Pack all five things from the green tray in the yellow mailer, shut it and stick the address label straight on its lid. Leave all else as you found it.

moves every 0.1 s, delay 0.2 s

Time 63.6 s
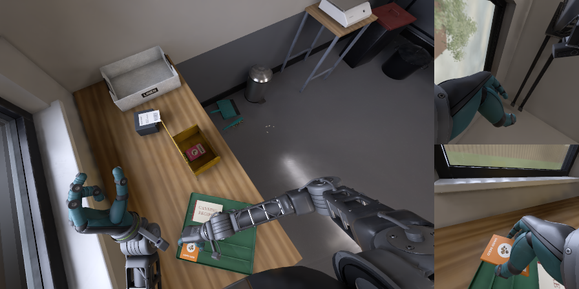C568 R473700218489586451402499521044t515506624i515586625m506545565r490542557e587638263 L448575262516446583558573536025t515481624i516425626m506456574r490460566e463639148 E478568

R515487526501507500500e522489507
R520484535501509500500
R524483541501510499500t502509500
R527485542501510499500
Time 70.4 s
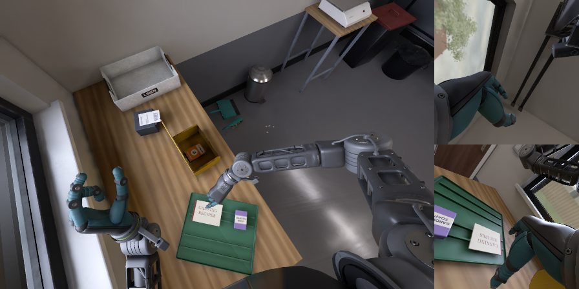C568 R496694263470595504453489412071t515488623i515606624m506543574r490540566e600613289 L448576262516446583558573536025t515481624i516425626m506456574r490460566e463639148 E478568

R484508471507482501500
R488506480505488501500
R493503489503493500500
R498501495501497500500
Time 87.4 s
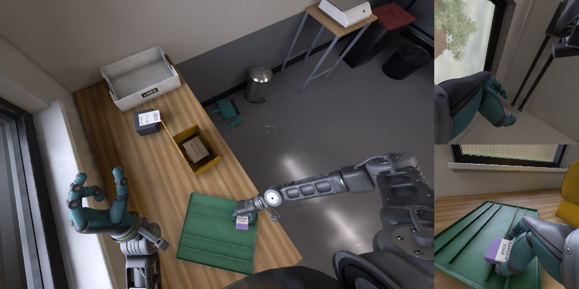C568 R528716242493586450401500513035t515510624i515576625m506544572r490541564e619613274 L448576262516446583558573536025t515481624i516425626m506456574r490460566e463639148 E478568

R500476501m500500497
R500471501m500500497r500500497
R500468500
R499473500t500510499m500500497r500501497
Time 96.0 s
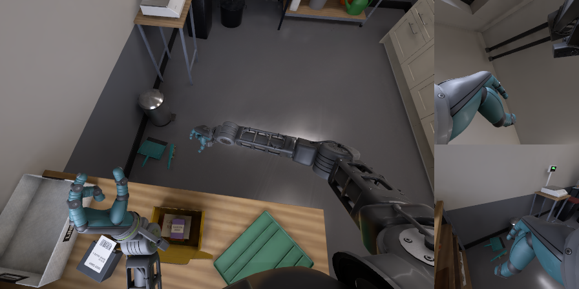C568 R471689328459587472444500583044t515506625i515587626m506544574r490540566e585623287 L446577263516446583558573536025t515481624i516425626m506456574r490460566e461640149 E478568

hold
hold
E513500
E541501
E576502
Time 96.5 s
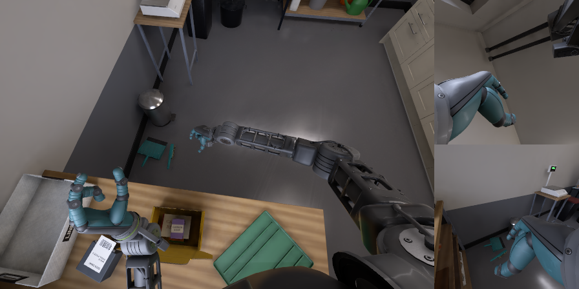C568 R471689328459587472444500583044t515506625i515587626m506544574r490540566e585623287 L446577263516446583558573536025t515481624i516425626m506456574r490460566e461640149 E478568

E607502
E626503
E629503
E615503
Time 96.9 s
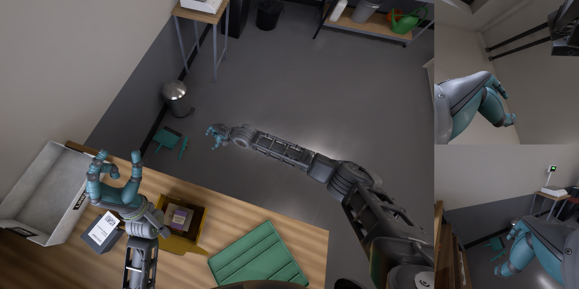C568 R489685330454587481462500592044t515506625i515587626m506544574r490540566e593619267 L452572272532446578564573524025t515481624i516425626m506456574r490460566e444636157 E496568

E585502
hold
hold
hold
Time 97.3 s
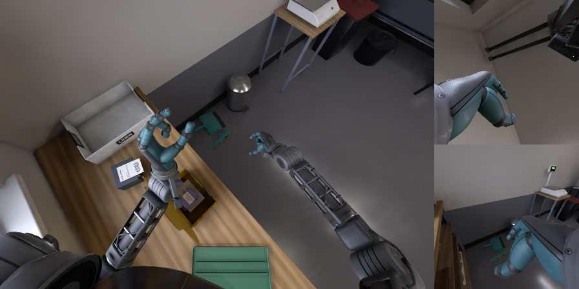C569 R541689324451587505512500599044t515506625i515587626m506544574r490540566e601624218 L480577291566446552567573490025t515481624i516425626m506456574r490460566e417640195 E523569

hold
hold
hold
hold
R497501497503499501500t500508500i500492500 L496500499503500501500
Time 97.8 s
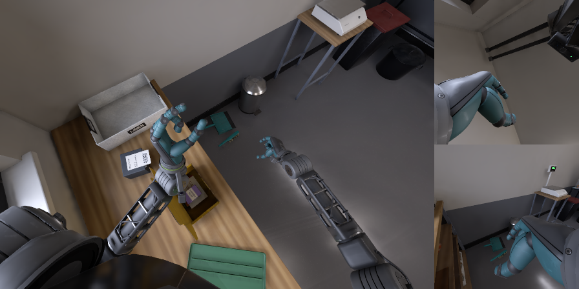C569 R550687316452587512524500597044t515506625i515587626m506544574r490540566e596621204 L485575291572446544565573482025t515481624i516425626m506456574r490460566e411638204 E526569

R493503493507498501500t500511500i500490500 L491500498507500503500e479499515
R488504486512496502500i500490500 L484500497513500506500e464497526
R483501481517494504500t501500500i501498500 L479499497518500508500e460494529
R479498474521490504500t501505499i501494499m500500498r500500499 L478498494522501509500e460490530
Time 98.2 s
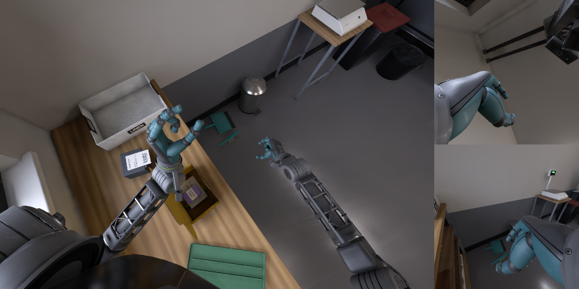C569 R548688315451585516522494597032t515514625i515579626m506544574r490540566e596622202 L483575290574446540563576487025t515481624i516425626m506456574r490460566e407638206 E526569

R477495468523487504500t500502500i500497500m500500501r500500501 L480497490525502510500e463488532
R476490464524484503500t500504500m500500501 L487496487527504510500
R477486462523481502500t500502500i500496500m500500501r500500501 L494496484527506510500
R479483460521479500500t500501500i500500499 L501496482527507509500
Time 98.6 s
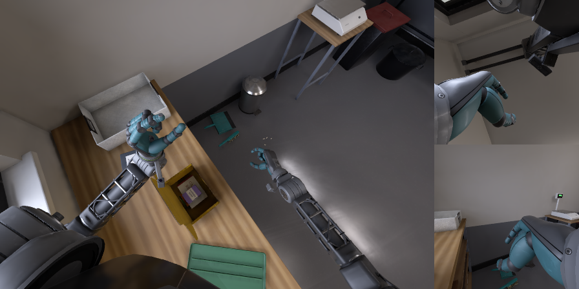C569 R537685301441573534505461592026t515518624i515574626m506543574r490540566e600622189 L474573285584448516550585517025t515481624i516425626m506456574r490460566e387633223 E526569

R479483459519478499500i500501500 L506497481527507508500
R479483458518477497500 L509498481528508507500
R480483460518476496500 L511500480528509506500
R481484461517476495500 L514501480528510505500
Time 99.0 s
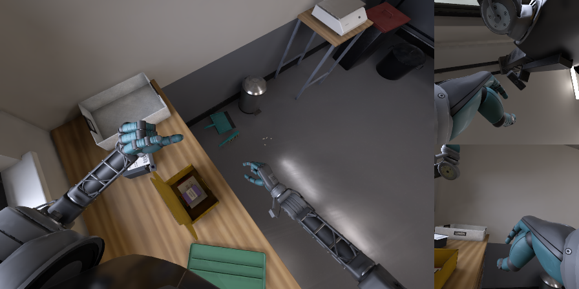C569 R528678284432564535478436574025t515519624i515575625m506544574r490540566e607613189 L476572276590458487543578545025t515481624i516425626m506456574r490460566e380629240 E526569

R481486461517476494500 L515503480528510504500
R482487462517476493500 L514505481528510503500
R482489462516476493500 L514507482527510502500
R482491464516476492500 L513508483527511501500
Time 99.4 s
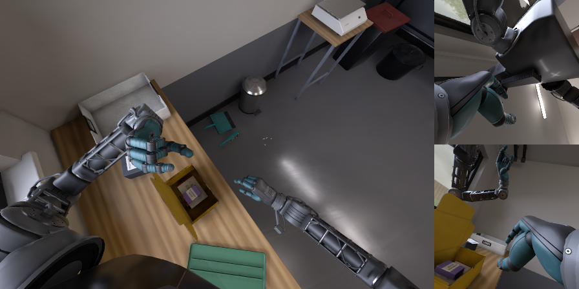C569 R520672267427562527451424543025t515519624i515575626m506544574r490540566e612607190 L482575266588474459548557567025t515481624i516425626m506456574r490460566e383626260 E526569

R482492466516476492500 L512510484528512501500
R483493468516476492500 L511513486527512501500
R483494469517476492500 L509516488527513500500
R482495470517477492500 L507519490527514500500
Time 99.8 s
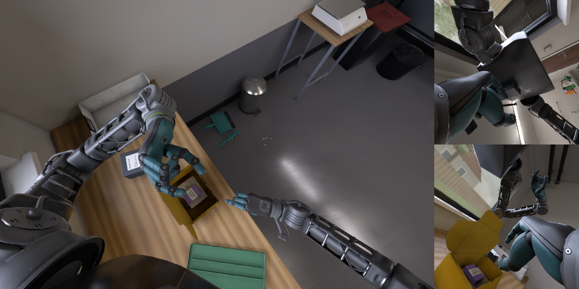C569 R513668253426565518436424510025t515519624i515575626m506544574r490540566e613603192 L486579260580493441558533575025t515481624i516425626m506456574r490460566e390624273 E526569

R482496472517477492500 L504521494526514500500e528493525
R482496474517477492500 L500524498525514500500
R482496476517477492500 L497526503525515501500e517484523
R481496478518478492500 L491529511525516502500e505473527
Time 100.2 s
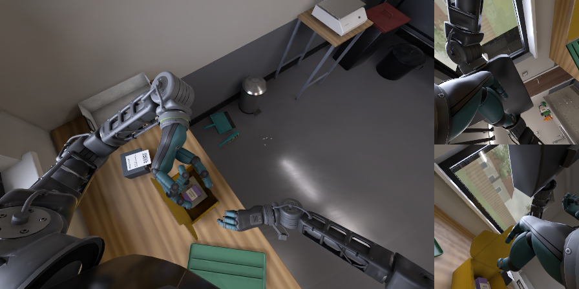C569 R505667238430571510432437464025t515519624i515575626m506544574r490540566e614598202 L488590256565521427575501567025t515481624i516425626m506456574r490460566e404620287 E526569

R480495480519478493500e492485535 L485530518524516503500e496466526
R479494481519478494500 L478530524521515504500e487463521
R479493483518479494500 L473528529519514504500e478453519
R481494485517482495500 L467526532516512504500e470440516
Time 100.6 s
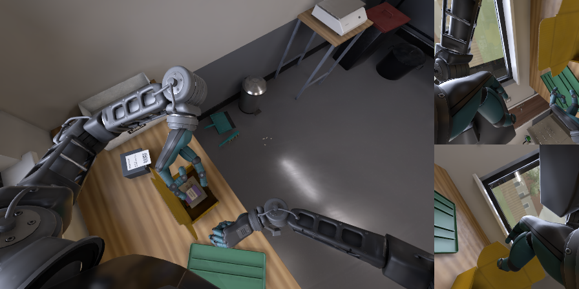C569 R497665229435575508444459428025t515519624i515575626m506544574r490540566e611592215 L481604263546548425588485545025t515481624i516425626m506456574r490460566e403607298 E526569

R483494488515485496500 L463523535513510504500e464436509
R488495491511489497500 L458519535509507503500e464440499
R492496494507493498500 L455517533506506502500e467448492
R496498497503496499500 L452516528503505500500e466459484
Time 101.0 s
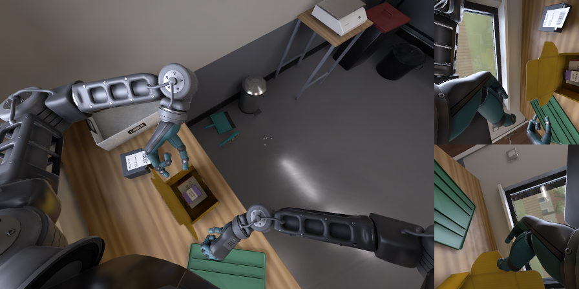C569 R491663224437577510459478412025t515519624i515575626m506544574r490540566e606586227 L468614275533563429594483529025t515481624i516425626m506456574r490460566e392588302 E526569

L449517524501503498500e466471477
L448520519499502494500e465483471
L449525513498502491500e466492467
L453533505498503488500
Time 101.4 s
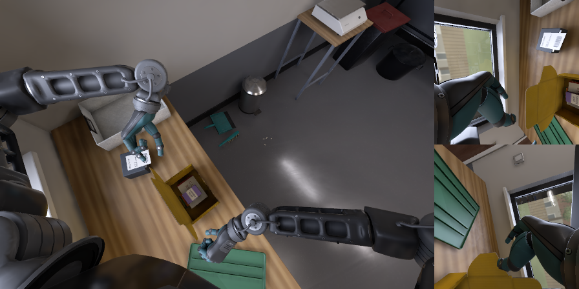C569 R489662223438578510463482409025t515519624i515575626m506544574r490540566e603584232 L444622287531563429595479523025t515481624i516425626m506456574r490460566e374569292 E526569

L459540499499503487500
L468547495502502486500
L476551495506500487500
L484551499512498490500
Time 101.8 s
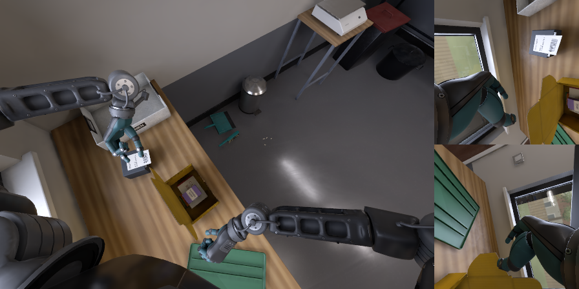C569 R489662223438578510463482409025t515519624i515575626m506544574r490540566e603584232 L427638287541555427590461521025t515481624i516425626m506456574r490460566e363569278 E526569

L489547505517495493500
L492538511520493497500
L493528513519492500500
L496517512514493501500
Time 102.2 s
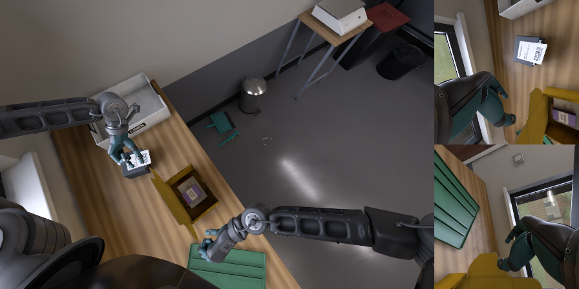C569 R489662223438578510463482409025t515519624i515575626m506544574r490540566e603584232 L422656288550562439584448517025t515481624i516425626m506456574r490460566e359568273 E526569

L497510509509495501500
L499504505505498501500
hold
L500500501
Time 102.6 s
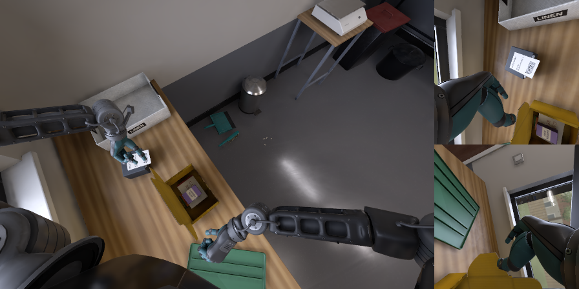C569 R489662223438578510463482409025t515519624i515575626m506544574r490540566e603584232 L421663294554572456583447514025t515481624i516425626m506456574r490460566e357567269 E526569

hold
R500501500 L500500500
R499503501 L502502498
R496505501 L503505497
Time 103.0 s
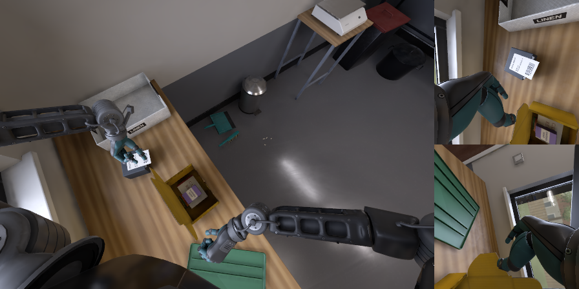C569 R489662223438578510463482409025t515519624i515575626m506544574r490540566e603584232 L421663294554572457583447514025t515481624i516425626m506456574r490460566e357567269 E526569

R493509502 L506509495
R492513503 L508511493
R490516504 L510514492500500501500
R488517504501501500500 L511516491
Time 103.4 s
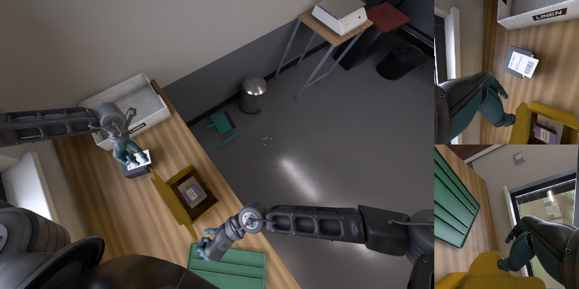C569 R487665224438578510463482409025t515519624i515575626m506544574r490540566e601586233 L422666292554572457583447514025t515481624i516425626m506456574r490460566e358568270 E526569

R487517504 L511516491
R488516503 L511514491
R490513502 L508512493
R493510502 L507509495
